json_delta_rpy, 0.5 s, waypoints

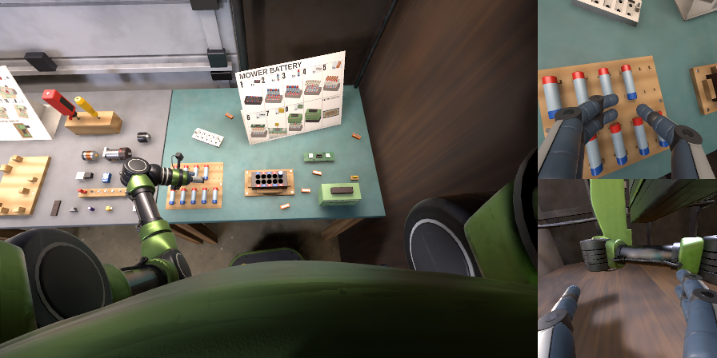R -1 -227 1275, -13 -2 99, -99 3 -13, 126, tips 0 -75 146, 12 74 147, -12 74 147. L 471 229 922, 32 -31 -89, -38 -91 18, 24, tips 0 21 145, 12 -20 146, -12 -20 147. Base. Head -7 68. Camera 86 -7 1794, 37 -4 -93, -12 -99 0

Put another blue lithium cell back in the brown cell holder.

{"right": {"position": {"x": 0.1, "y": 0.2, "z": 0.0}, "thumb": {"thumb_x": 0.0, "thumb_y": 0.1, "thumb_z": 0.0}, "index": {"index_x": 0.0, "index_y": -0.1, "index_z": 0.0}, "middle": {"middle_x": 0.0, "middle_y": -0.1, "middle_z": 0.0}}, "left": {"position": {"x": -32.0, "y": 106.4, "z": -6.4}, "rotation": {"roll": 18.4, "pitch": 18.6, "yaw": 18.4}, "thumb": {"thumb_x": 0.0, "thumb_y": 0.1, "thumb_z": 0.0}, "index": {"index_x": 0.0, "index_y": 0.6, "index_z": -0.1}, "middle": {"middle_x": 0.0, "middle_y": 0.1, "middle_z": -0.1}}, "base": {"forward": 0.1, "left": 0.0, "turn_left": 0.0}, "head": {"pan": -0.1, "tilt": -0.1}}
